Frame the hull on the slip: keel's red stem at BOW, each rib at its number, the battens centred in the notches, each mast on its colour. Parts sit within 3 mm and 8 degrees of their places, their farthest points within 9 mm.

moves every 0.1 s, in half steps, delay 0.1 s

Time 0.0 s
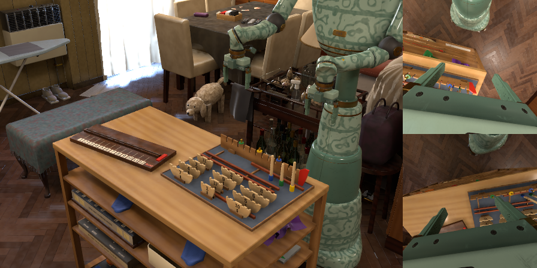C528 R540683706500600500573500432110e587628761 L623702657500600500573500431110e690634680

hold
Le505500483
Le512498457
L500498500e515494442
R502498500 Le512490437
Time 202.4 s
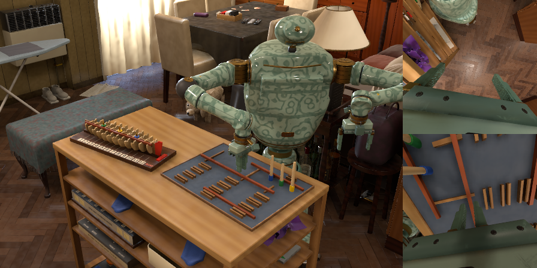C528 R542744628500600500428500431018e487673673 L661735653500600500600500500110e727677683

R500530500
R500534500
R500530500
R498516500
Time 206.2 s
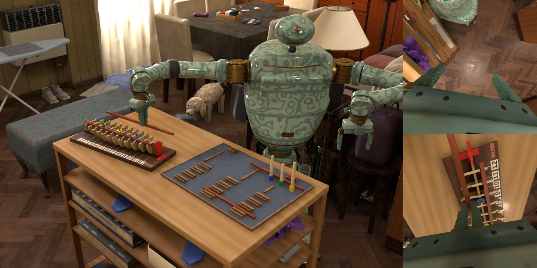C528 R435721686501600500442500419009e467679750 L661735653500600500600500500110e727677683

R426526539
R450552526
R472552514
R489538504
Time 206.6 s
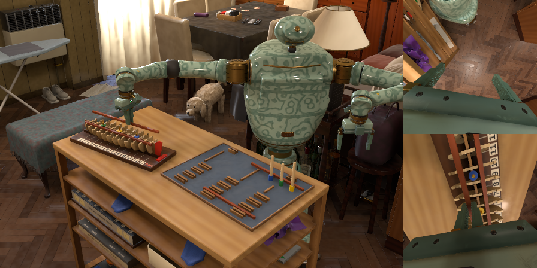C528 R420726695501600500444500417009e466679750 L661735653500600500600500500110e727677683

R498520502
R500506502
R500500500500498500500
hold
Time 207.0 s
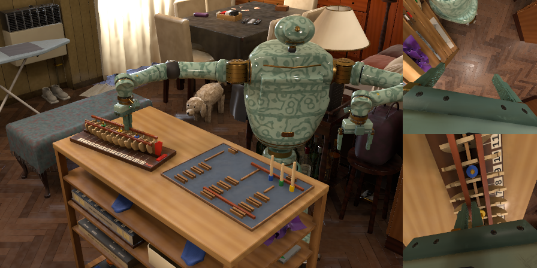C528 R418732695500600500444500417009e466680750 L661735653500600500600500500110e727677683

hold
hold
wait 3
R500506502
R500514502e500512502
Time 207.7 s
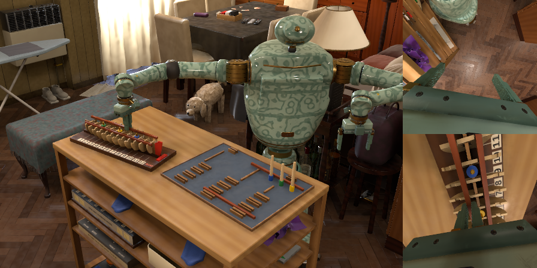C528 R418732695500600500445500417009e466680750 L661735653500600500600500500110e727677683

R500516502
R500512500
R500506500
hold
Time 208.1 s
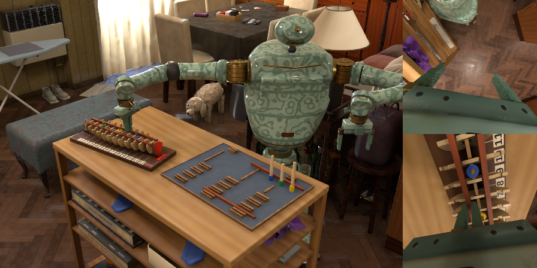C528 R418735695500600500445500417009e467682750 L661735653500600500600500500110e727677683

hold
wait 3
R502500500500500500510
R502502500500500500506
R500500502
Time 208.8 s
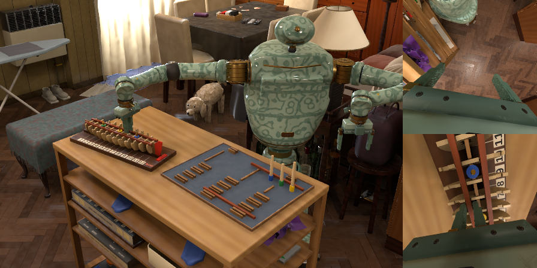C528 R418735695500600500445500417019e467682750 L661735653500600500600500500110e727677683

hold
hold
R500500500
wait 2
R502482500
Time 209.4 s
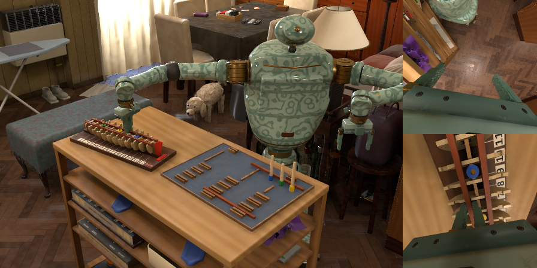C528 R418735695500600500445500417015e467682750 L661735653500600500600500500110e727677683

R508466498
R533464490500502500500
R557470479500504500500e505502517
R578486473e505510515
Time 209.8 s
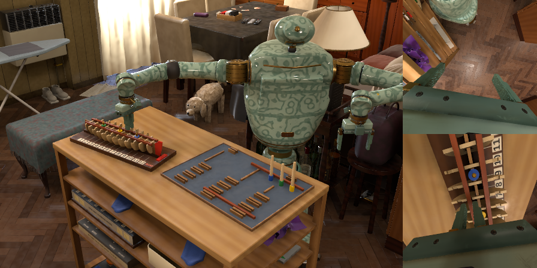C528 R422730694500600500444500417015e467680751 L661735653500600500600500500110e727677683

R592502468500504500500e505514513
R597510465e502516508
R599510465500504500500e502512500
R597512465502504498500e500512492
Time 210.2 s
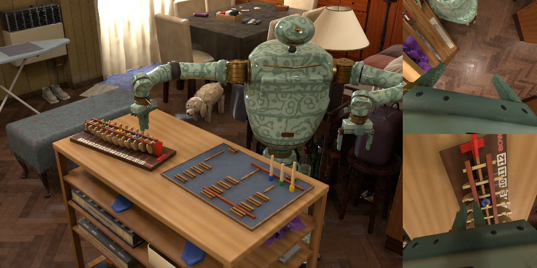C528 R440729687499600500442499418015e468683754 L661735653500600500600500500110e727677683

R599512465502504498500e496512480
R599510465500504500500
R597512465500504500503
R597512463500504498500
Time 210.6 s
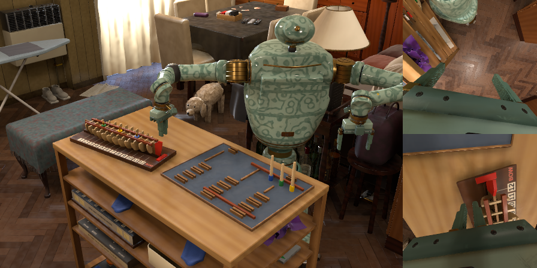C528 R462731679498600501440500420015e467685751 L661735653500600500600500500110e727676683

R597510465e491502453
R599510465500504498500
R599510465
R599510465500504500500
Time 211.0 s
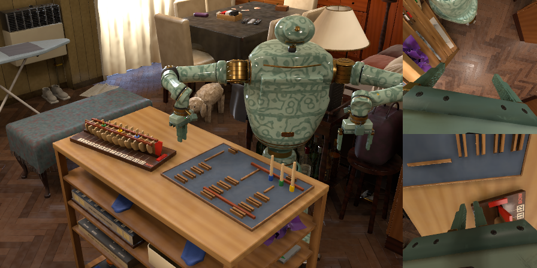C528 R483734671498600501437500422018e465684740 L661735653500600500600500500110e727677683

R599512465
R599512463500504498500
R597510463500504498500
R599510465500504498500
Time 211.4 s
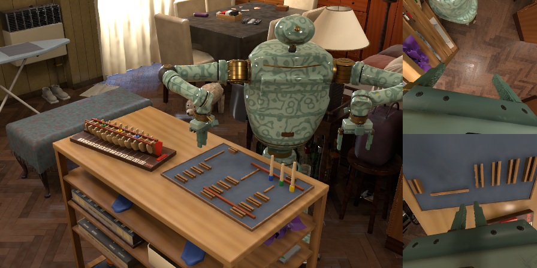C528 R504737663498600502435500424018e464676721 L661735653500600500600500500110e727676683

R601510464500504498500e533460388
R599510465e542466392
R599510465500504498500e553476394
R599512465500504500500
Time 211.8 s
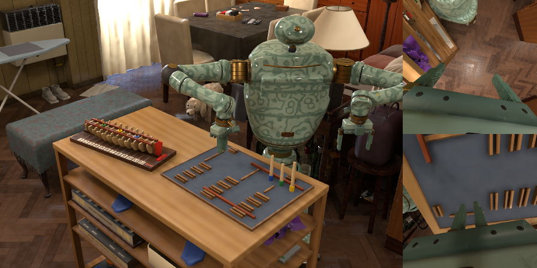C528 R525739655497600502434500425018e471667697 L661735653500600500600500500110e727677683

R599512465500504500500
R599512465500504498500
R597510463500504498500
R593510466
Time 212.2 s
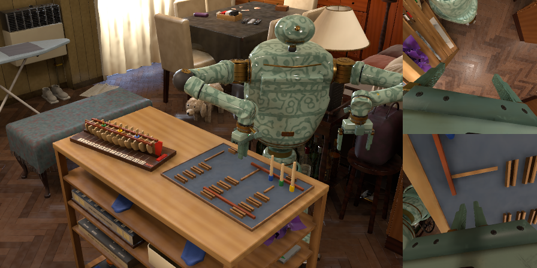C528 R547742647497600503431500427018e485666675 L661736653500600500600500500110e726676683

R582508472498504498500
R557508481
R534510487
R515506495
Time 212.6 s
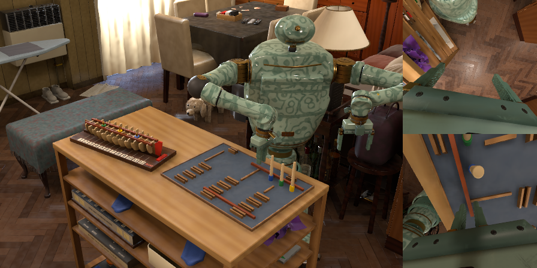C528 R564744641497600503430500429018e500668663 L661736653500600500600500500110e726676683

R504502497500500500500
hold
hold
hold
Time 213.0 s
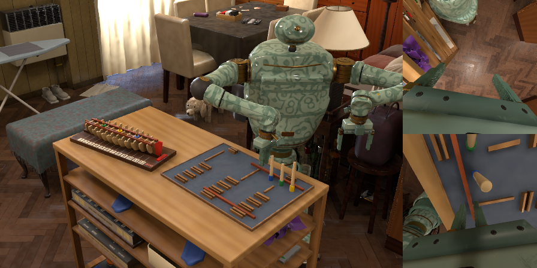C528 R566745640497600503430500429018e502669662 L661735653500600500600500500110e726676683

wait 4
R500514502
R500528502
R498534500
R498530500
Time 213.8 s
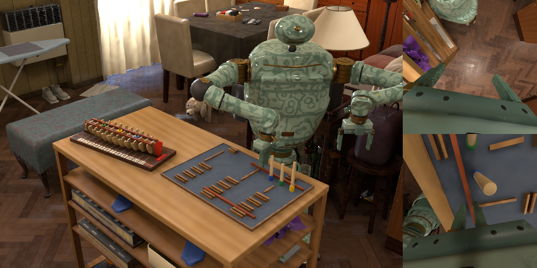C528 R566748640497600503430500429018e502671661 L661735653500600500600500500110e727676683

R500516502
R500504502
hold
R500500500500500500482
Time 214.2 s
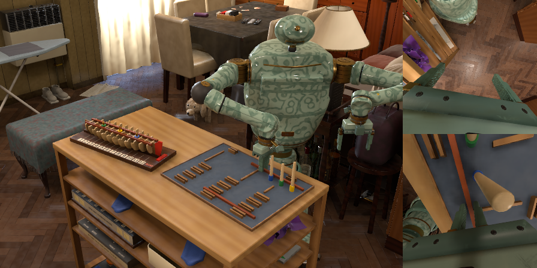C528 R565752640497600503430500429018e502673661 L661735653500600500600500500110e727676683

hold
R500498502
hold
hold
hold
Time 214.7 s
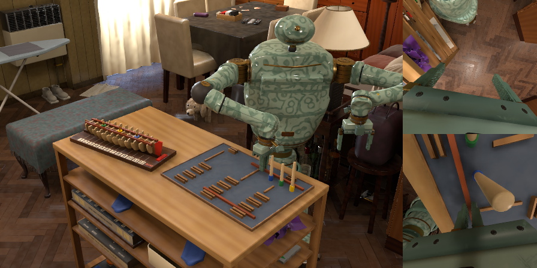C528 R565752640497600503430500429009e502673661 L661735653500600500600500500110e727676683

R500482500
R500460500
R500436502
R500416502e492444510
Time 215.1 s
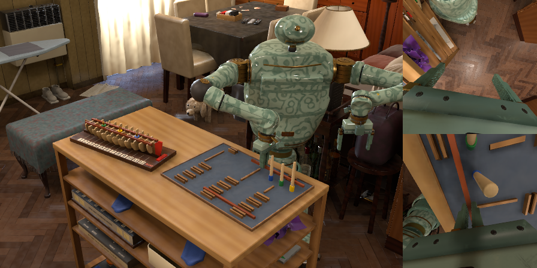C528 R565746640497600502430500429009e502671662 L661736653500600500600500500110e727676683

R500400502
R498392500502502500500
R491392504502506500500
R481400506500510500500
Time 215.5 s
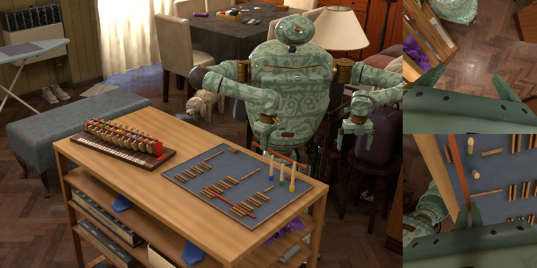C528 R565724640498600503429500430009e500658664 L661735653500600500600500500110e727677683

R463426511500520500500
R446454515500532502500
R434480517500536502500
R432496515500538502500
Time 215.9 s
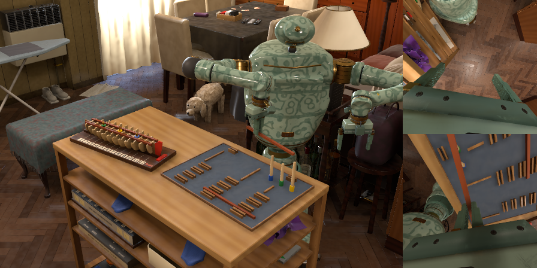C528 R556710643498600503417500444009e493651672 L661736653500600500600500500110e727677683

R434506517500538500500
R436508516500536500500
R434508517500536502500
R434508517500538502500
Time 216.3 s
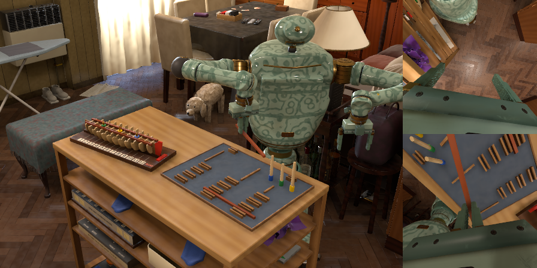C528 R541711646499600503405500469009e482654683 L661735653500600500600500500110e727677683

R434510515500538502500
R436510516500536502500
R436508516498536502500
R436506516498536502500
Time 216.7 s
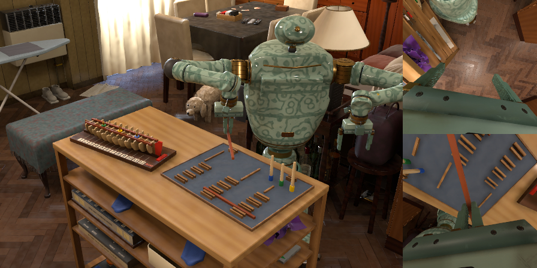C528 R526713650499600503400499498009e473659694 L661735653500600500600500500110e727677683

R434508517500536502500
R434510517500538500500
R436508515500538500500
R434508515500536502500
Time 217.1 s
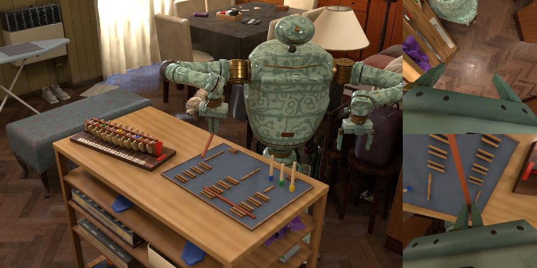C528 R512715654500600503404500527009e467666707 L661735653500600500600500500110e727677683

R434508517500536502500
R436508516500538502500
R436508516500538502500
R434508517500536502500
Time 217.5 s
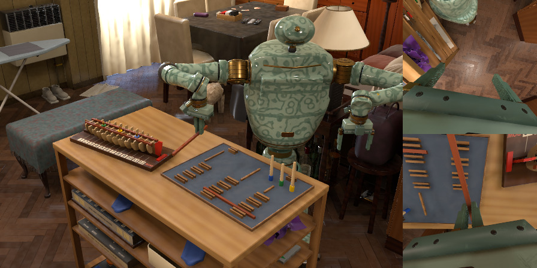C528 R497717657501600503415499553009e464672718 L661735653500600500600500500110e727677683

R434508517500536502500
R434508515498536502500
R436508515498536502500
R436508516500536502500e503522528
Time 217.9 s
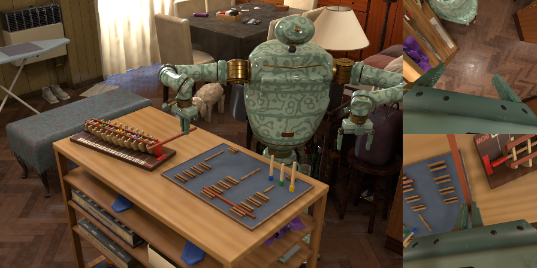C528 R483719661501600502433499575009e463677727 L661735653500600500600500500110e727677683

R436508516500538502500e501524528
R436508515500538500500e503522524
R434508517500536500500e502514520
R436508516500536502500
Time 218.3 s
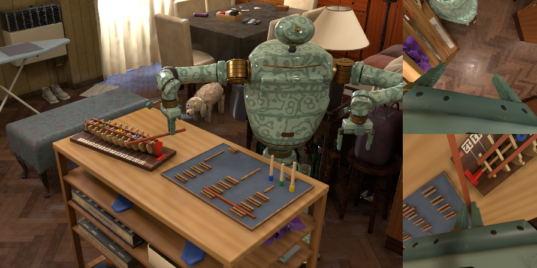C528 R468721664502600502458499591009e464682733 L661735653500600500600500500110e727677683

R434510517500536502500
R434508515498536502500
R436508515498538502500
R436508516500538502500
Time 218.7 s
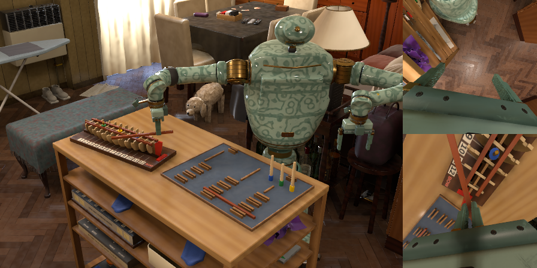C528 R454723668501600501485499599009e464684737 L661735653500600500600500500110e727677683

R436508516500536502500
R434508515500536502500
R434508515498536502500
R436508515498536502500
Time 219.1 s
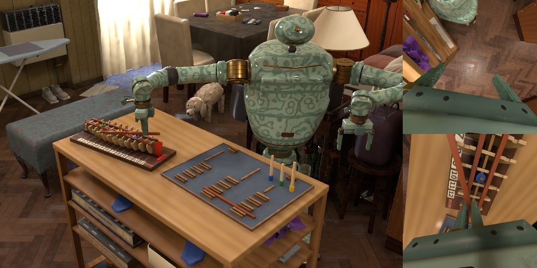C528 R439725671501600501514499599009e464684737 L661735653500600500600500500110e727677683

R436508516500538502500
R434508517500538502500
R436508515500536502500
R440510514500534502500
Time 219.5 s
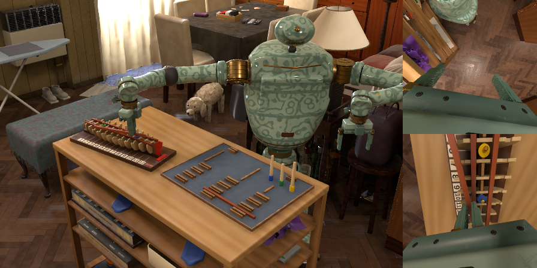C528 R425727675501600500541499591009e464682735 L661735653500600500600500500110e727677683

R457516510498524502500
R474520505498514502500
R488512502
R498504500
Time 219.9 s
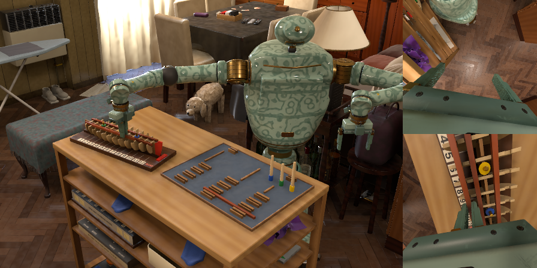C528 R416731677501600500555500583009e464681732 L661735653500600500600500500110e727677683

hold
hold
R500498500
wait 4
R502506500
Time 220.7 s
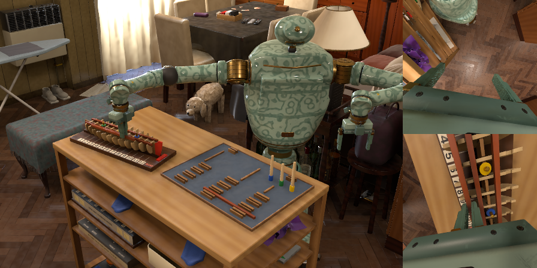C528 R416731677500600500555500583009e464681731 L661735653500600500600500500110e727677683

R502514500
R502514500500500502500
R500512500
hold
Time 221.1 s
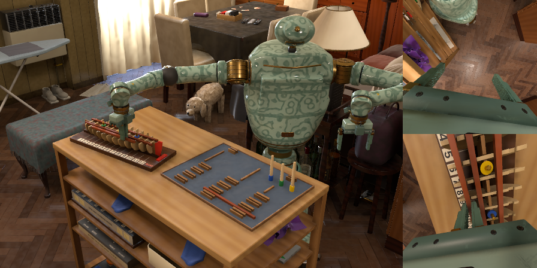C528 R416734676499600500555500583009e464681732 L661735653500600500600500500110e727677683

hold
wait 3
R500500502
R500502502500500500510
R500502500500500500506
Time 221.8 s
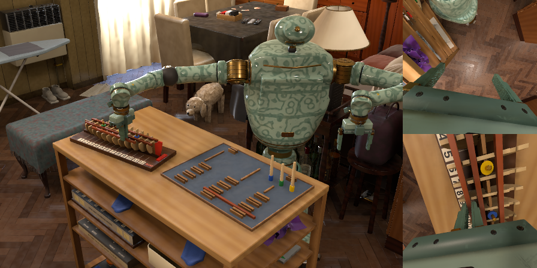C528 R416735677499600500555500583009e464681732 L661735653500600500600500500110e727677683

hold
hold
hold
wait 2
R502482500e502506500
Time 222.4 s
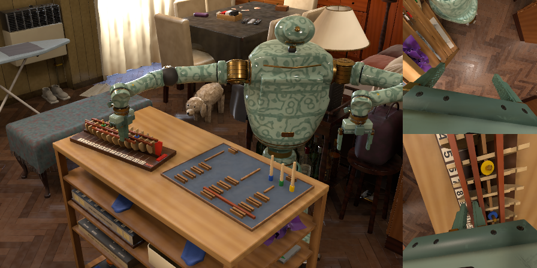C528 R416735676499600500555500583015e464681732 L661735653500600500600500500110e727677683

R507468497
R527466481500502500500
R548472464
R565488447500504500500
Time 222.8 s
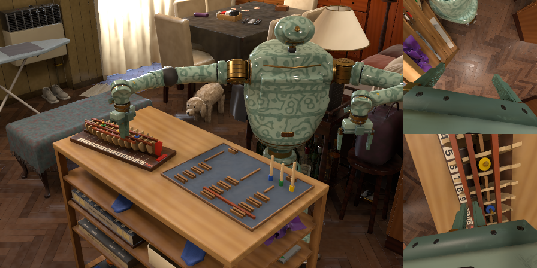C528 R419730675499600500556500583015e464682732 L661735653500600500600500500110e727677683

R574504439500506498500
R578514438500504498500
R580516438500504500500
R580514438500506500500
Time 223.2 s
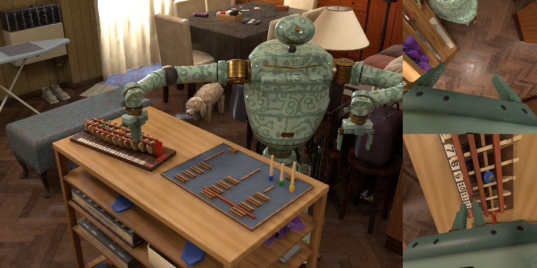C528 R434730662499600500558500581015e464679728 L661735653500600500600500500110e727677683

R581514435498506498500
R582514437498504498500
R582514437500504498503
R579514436500506498500
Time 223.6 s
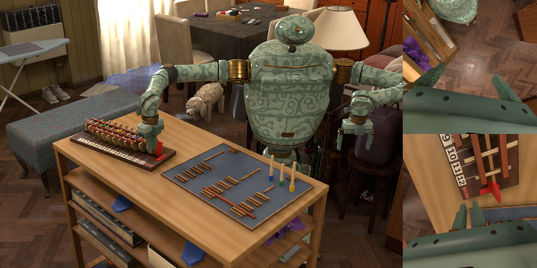C528 R452733648499600500561500579015e464675719 L661735653500600500600500500110e727677683

R581516435
R581516435498504498500
R579514436498506498500
R579514436498506498500
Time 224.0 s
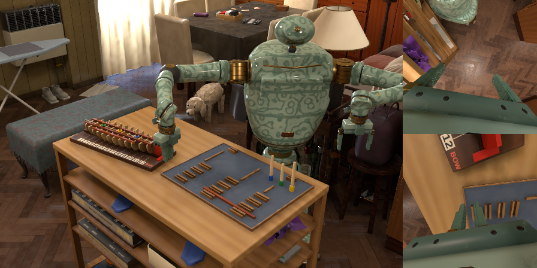C528 R469737633499600501564500577018e467670705 L661735653500600500600500500110e727677683

R581514435500506500500
R581514435500504500500
R581514435498504498500
R578514438498506498500
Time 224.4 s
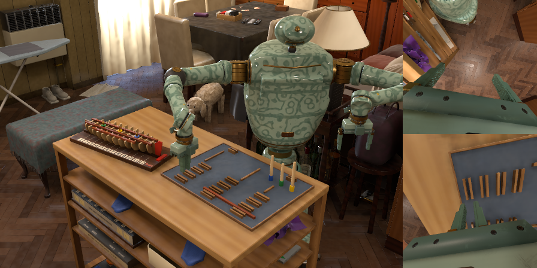C528 R487740619499600501567500574018e475669688 L661735653500600500600500500110e727677683

R580514438e557502428
R579514436498504500500
R577514436498506500500
R573514443
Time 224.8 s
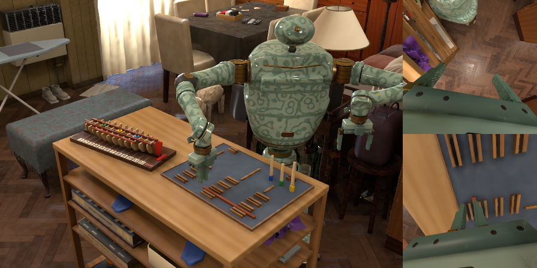C528 R505743605500600500570500572018e487669673 L661735653500600500600500500110e727677683

R564510451500504500500
R546506463
R530504476
R514502489498500498500
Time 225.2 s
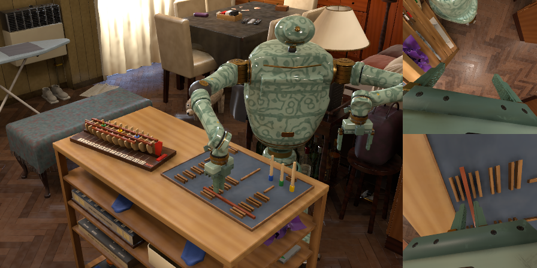C528 R519746594500600501572500569018e501673661 L661736653500600500600500500110e727677683

hold
hold
hold
hold
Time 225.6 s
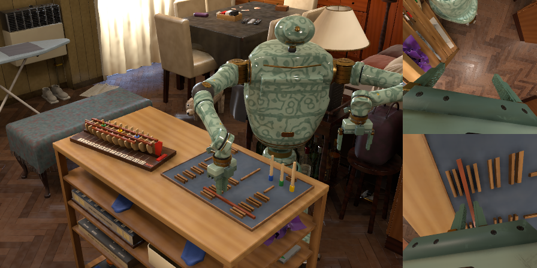C528 R520747592500600500572500569018e503674660 L661735653500600500600500500110e727677683

hold
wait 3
R500514500
R500528500
R500532500500500502500
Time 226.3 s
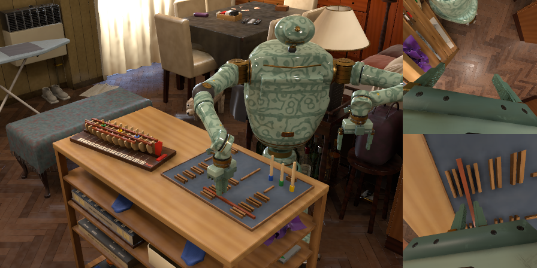C528 R520749592500600500572500569018e503674660 L661735653500600500600500500110e727677683

R500530500
R500518500
hold
hold
